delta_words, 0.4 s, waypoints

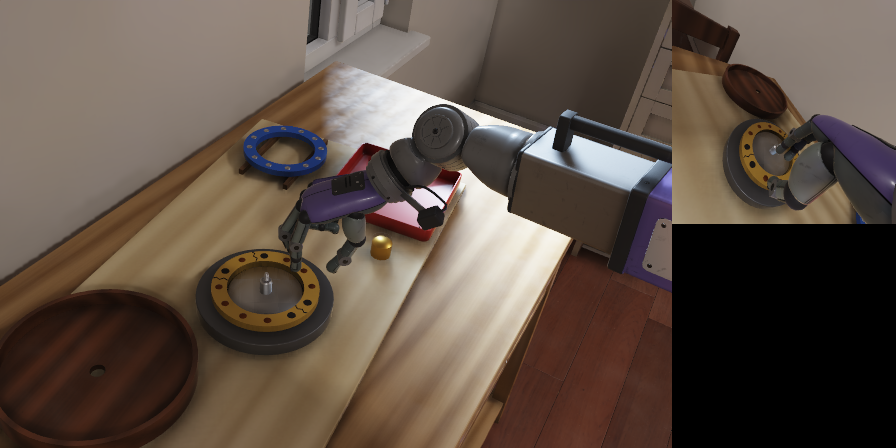R 33 616 698, -14 99 0, -99 -14 -3, 31, tips 15 24 122, 24 71 123, 6 70 123, -8 31 78, -18 32 70. Base. Camera 1484, 6 62 78, 100 -10 0

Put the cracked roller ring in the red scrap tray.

R down 27 tipaway 0 open 1t500499500r500500500l500500500 B500500500
